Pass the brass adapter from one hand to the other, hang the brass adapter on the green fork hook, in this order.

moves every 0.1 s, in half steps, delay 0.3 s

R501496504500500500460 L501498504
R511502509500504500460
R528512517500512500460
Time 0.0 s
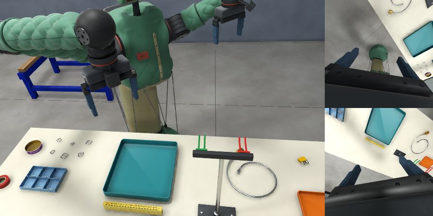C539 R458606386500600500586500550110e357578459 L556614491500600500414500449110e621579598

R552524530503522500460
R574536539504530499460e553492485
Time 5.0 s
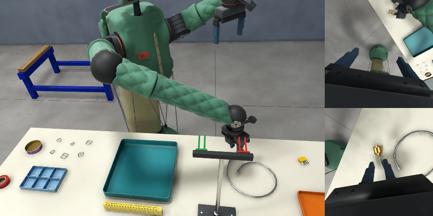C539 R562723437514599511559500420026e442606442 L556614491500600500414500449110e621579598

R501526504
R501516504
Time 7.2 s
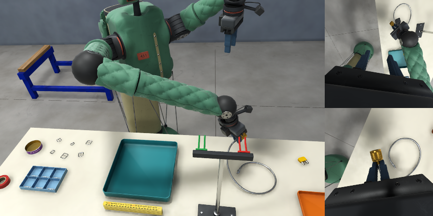C539 R562702436539592507546487412008e424601439 L554614468500600500454500411050e610571581

R492440494502518465500 L492496463497472500500
R492440491502520465500 L495496463499474499500
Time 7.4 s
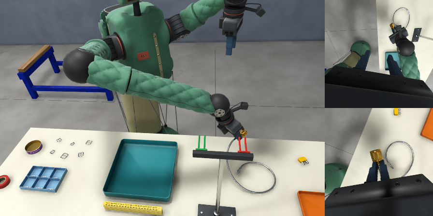C539 R562696435551586504537483409008e417598440 L553613464500600501464501407050e607569578

R494440491500520466500e473472512 L493498465500474500500
R494448494499516470500e483478511 L496498470500478500500
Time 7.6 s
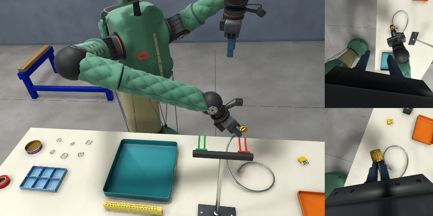C539 R561689434564577501527479406008e412594441 L553613459500600500475500403050e605568575

R494458497499512476500e486490505 L497498477500482500500
R494466500500510480500e482514493 L497496480499484499500
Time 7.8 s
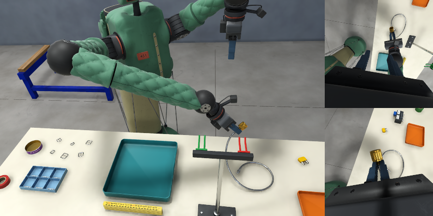C539 R561685433570571497519477405008e408589443 L552613456500600500482500402050e603567572

R496466501502512479500e457566467 L497496480499484499500
R493460498503514475500e433624445 L495496474500482500500
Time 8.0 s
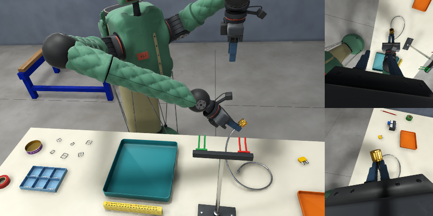C539 R560680432576565494513475404008e406585445 L552613453500600500489500401050e601567570

R490454493502516470500e427648445 L492498469500478500500
R490444490500518466500e433658454 L493498465500476500500
